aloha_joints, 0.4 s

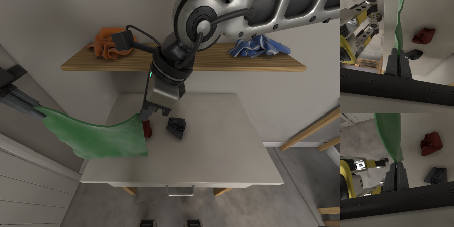R joints 118 23 -100 119 -67 51 0, 312 62 1122, -1 46 -89, 100 2 0, 2. L joints 73 89 -54 119 118 -95 122, 315 317 1123, -1 -38 -93, 100 -5 1, 3. Torso joints 474. Base. Head 0 49. Camera 118 0 1344, 66 0 -75, 0 -100 0
[1.271, 1.562, -0.947, 2.079, 2.067, -1.656, 2.124, 0.03, 2.051, 0.398, -1.753, 2.070, -1.170, 0.896, -0.003, 0.02, 0.474, 0.000, 0.000, 0.000, -0.001, 0.850]

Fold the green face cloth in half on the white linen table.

[1.254, 1.615, -0.958, 2.135, 2.080, -1.616, 2.116, 0.00, 2.062, 0.417, -1.754, 2.125, -1.184, 0.882, 0.029, 0.03, 0.474, 0.000, 0.000, 0.000, -0.001, 0.849]
